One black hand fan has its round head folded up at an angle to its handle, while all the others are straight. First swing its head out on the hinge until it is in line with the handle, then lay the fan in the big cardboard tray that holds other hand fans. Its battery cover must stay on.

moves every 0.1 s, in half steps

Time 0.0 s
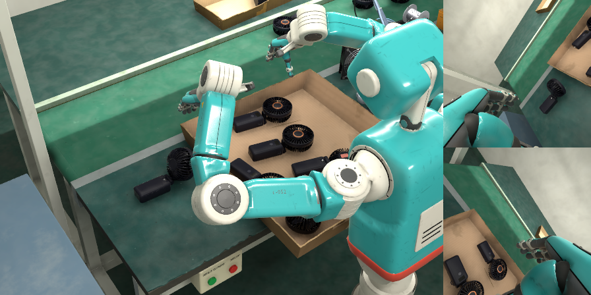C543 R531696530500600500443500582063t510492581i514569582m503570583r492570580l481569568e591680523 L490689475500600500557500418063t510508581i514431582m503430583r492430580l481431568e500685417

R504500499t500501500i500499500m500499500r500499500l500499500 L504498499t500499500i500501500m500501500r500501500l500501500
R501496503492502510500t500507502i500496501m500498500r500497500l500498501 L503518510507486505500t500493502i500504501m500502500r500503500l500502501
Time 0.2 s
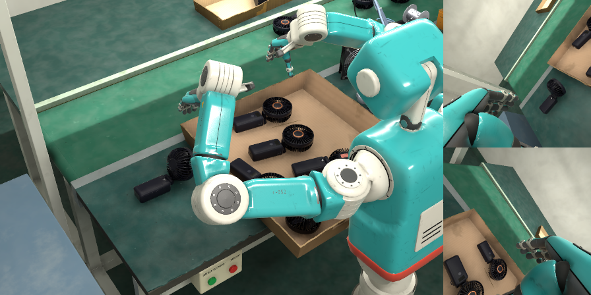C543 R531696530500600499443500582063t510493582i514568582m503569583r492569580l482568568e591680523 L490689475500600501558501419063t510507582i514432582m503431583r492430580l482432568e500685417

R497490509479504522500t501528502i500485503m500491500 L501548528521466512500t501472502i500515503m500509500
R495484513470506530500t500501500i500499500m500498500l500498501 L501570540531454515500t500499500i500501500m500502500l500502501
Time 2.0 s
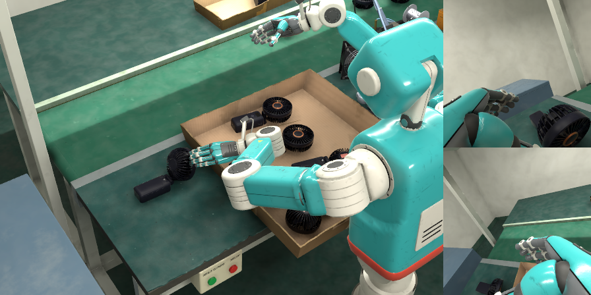C543 R522685540427536442447524581062t510495582i514567583m503567583r492567580l481567569e599698527 L487744509432566532571548551061t510505582i514433583m503433583r492433580l481433569e512718459

hold
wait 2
R503498492 L501496496
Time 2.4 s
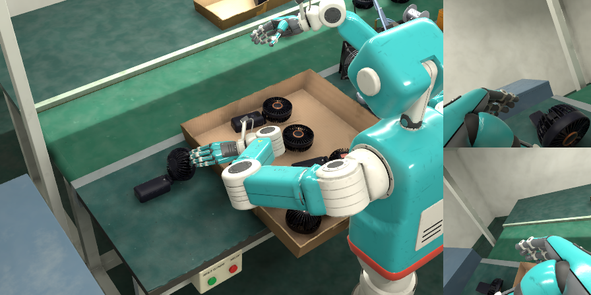C543 R522685540427536442447524581062t510495582i514567583m503567583r492567580l481567569e599698527 L487744509432566532571548551061t510505582i514433583m503433583r492433580l481433569e512718459

hold
L503496497
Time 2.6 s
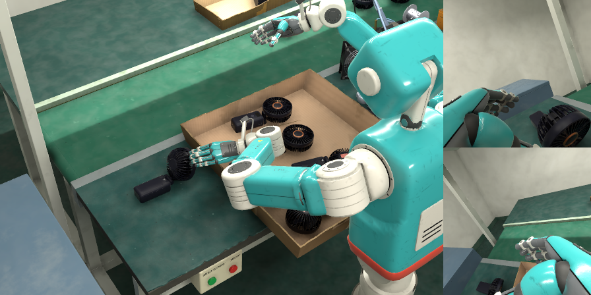C543 R522685539427536442447524581062t510495582i514567583m503567583r492567580l481567569e599698527 L487744509432566532571548551061t510505582i514433583m503433583r492433580l481433569e511718458

L503498497
hold
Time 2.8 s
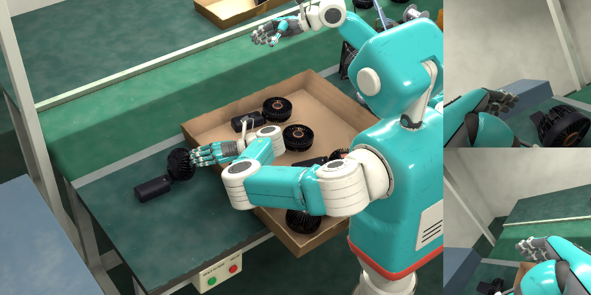C543 R522685539427536442447524581062t510495582i514567583m503567583r492567580l481567569e599698527 L488744509432566532571548551061t510505582i514433583m503433583r492433580l481433569e511718458

L496502499
L476518507501500496500
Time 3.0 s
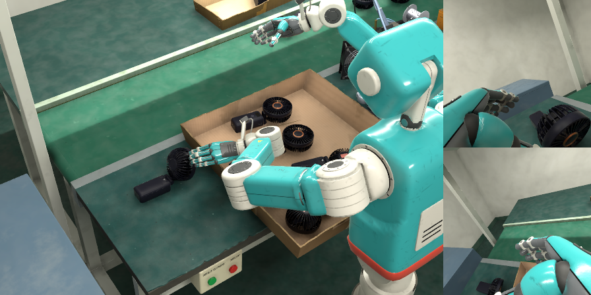C543 R522685539427536442447524581062t510495582i514567583m503567583r492567580l481567569e599698527 L487745510432566532571548551061t510505582i514433583m503433583r492433580l481433569e512718458

L457536514505500493500
L454542518
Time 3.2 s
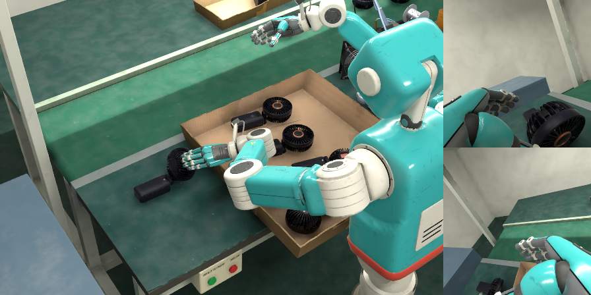C543 R522685539427536442447524581062t510495582i514567583m503567583r492567580l481567569e599698527 L481749512434568533572546552061t510505582i514433583m503433583r492433580l481433569e513719459

L458538517501502496500
L470530513
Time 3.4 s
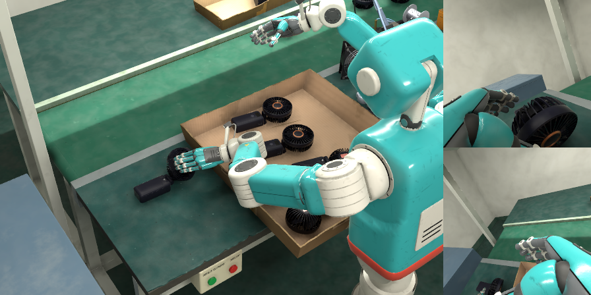C543 R522685539427536442447524581062t510495582i514567583m503567583r492567580l481567569e599698527 L477754514435568533573545551061t510505582i514433583m503433583r492433580l481433569e515720462

L480520508
L491508501
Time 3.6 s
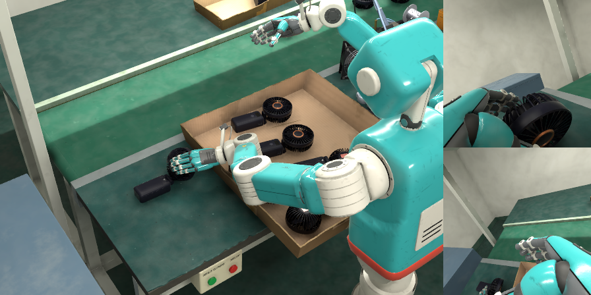C543 R522685539427536442447524581062t510495582i514567583m503567583r492567580l481567569e599698527 L475756515435569533573545551061t510505582i514433583m503433583r492433580l481433569e517720464

hold
L501498496
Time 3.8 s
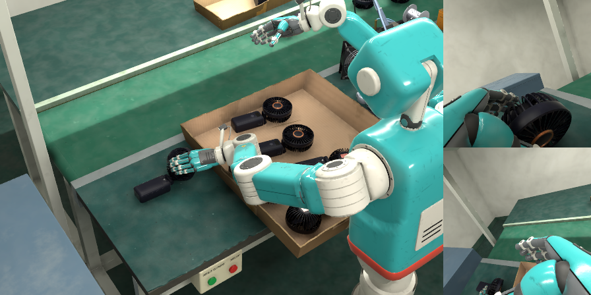C543 R522685539427536442447524581062t510495582i514567583m503567583r492567580l481567569e599698527 L475756515435568533573545551061t510505582i514433583m503433583r492433580l481433569e518721464

hold
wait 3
L502496494
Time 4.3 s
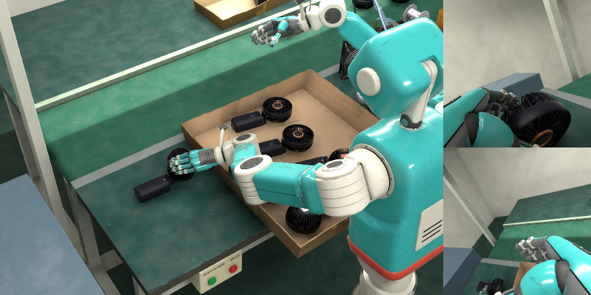C543 R522685539427536442447524581062t510495582i514567583m503567583r492567580l481567569e599698527 L475756515435568533573545551061t510505582i514433583m503433583r492433580l481433569e518721464

hold
L504496495
